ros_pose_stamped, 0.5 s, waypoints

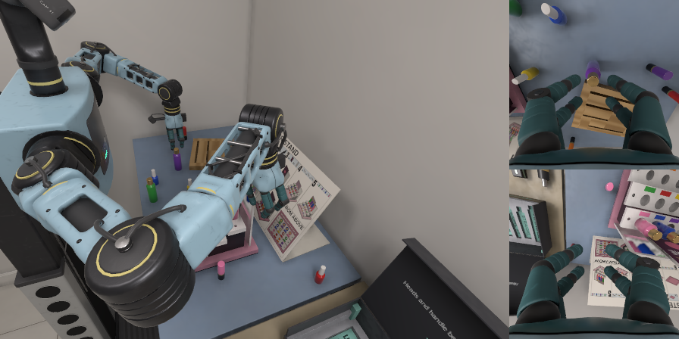R 453 -270 309, 15 3 -99, -20 98 0, 30, tips 19 -23 131, 19 23 131, -19 23 131, -19 -23 131. L 333 325 137, 0 0 -100, 0 100 0, 35, tips 19 26 131, 19 -26 131, -19 -26 131, -19 26 131. Base. Camera 223 -679 767, 34 71 -61, 92 -38 7
right_pose: {position: {x: 0.4526, y: -0.2698, z: 0.3092}, orientation: {x: -0.098, y: 0.992, z: 0.008, w: 0.076}}
right_gripper: {position: 0.0301}
right_thumb: {thumb_x: 0.0186, thumb_y: -0.0229, thumb_z: 0.1313}
right_index: {index_x: 0.0186, index_y: 0.0234, index_z: 0.1311}
right_middle: {middle_x: -0.0186, middle_y: 0.0234, middle_z: 0.1312}
right_ring: {ring_x: -0.0186, ring_y: -0.0231, ring_z: 0.1311}
left_pose: {position: {x: 0.3327, y: 0.3252, z: 0.1370}, orientation: {x: -0.001, y: -1.000, z: -0.001, w: 0.002}}
left_gripper: {position: 0.0354}
left_thumb: {thumb_x: 0.0186, thumb_y: 0.0257, thumb_z: 0.1313}
left_index: {index_x: 0.0186, index_y: -0.0259, index_z: 0.1314}
left_middle: {middle_x: -0.0186, middle_y: -0.0259, middle_z: 0.1311}
left_ring: {ring_x: -0.0186, ring_y: 0.0259, ring_z: 0.1313}
base: {forward: 0.0000, left: 0.0000, turn_left: 0.000}

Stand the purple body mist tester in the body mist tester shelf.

right_pose: {position: {x: 0.4519, y: -0.2698, z: 0.3095}, orientation: {x: -0.098, y: 0.992, z: 0.008, w: 0.077}}
right_thumb: {thumb_x: 0.0188, thumb_y: -0.0227, thumb_z: 0.1312}
right_index: {index_x: 0.0186, index_y: 0.0235, index_z: 0.1309}
right_ring: {ring_x: -0.0186, ring_y: -0.0231, ring_z: 0.1310}
left_pose: {position: {x: 0.3299, y: 0.3219, z: 0.0795}, orientation: {x: -0.005, y: -1.000, z: 0.002, w: -0.001}}
left_gripper: {position: 0.0355}
left_index: {index_x: 0.0186, index_y: -0.0260, index_z: 0.1313}
left_middle: {middle_x: -0.0186, middle_y: -0.0260, middle_z: 0.1311}
left_ring: {ring_x: -0.0186, ring_y: 0.0260, ring_z: 0.1312}
base: {forward: 0.0001, left: 0.0000, turn_left: 0.000}
